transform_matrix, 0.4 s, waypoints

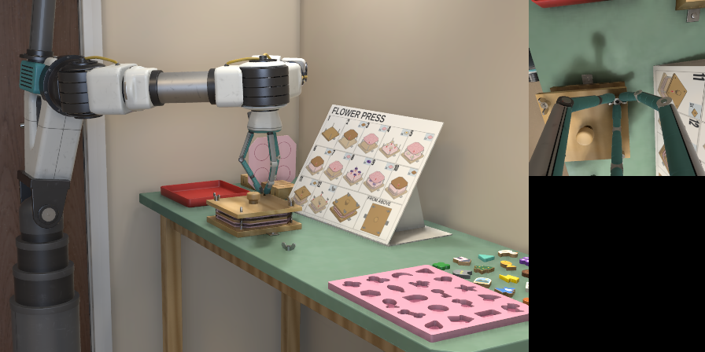R 525 -145 72, 0 0 -100, 82 -57 0, 10, tips 0 -10 199, 10 5 200, -11 6 200. Base. Camera -489 -1997 518, 47 86 -19, 88 -48 0
matrix: 0.570 0.822 0.000 0.525 0.822 -0.570 0.003 -0.145 0.003 -0.002 -1.000 0.072; gripper: 0.010; thumb: 0.000 -0.010 0.199; index: 0.010 0.005 0.200; middle: -0.011 0.006 0.200
base: 0.000 0.000 0.000

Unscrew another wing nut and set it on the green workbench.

matrix: 0.570 0.822 0.000 0.525 0.822 -0.570 0.004 -0.144 0.003 -0.002 -1.000 0.087; gripper: 0.000; thumb: 0.000 -0.007 0.198; index: 0.005 0.002 0.198; middle: -0.005 0.003 0.197
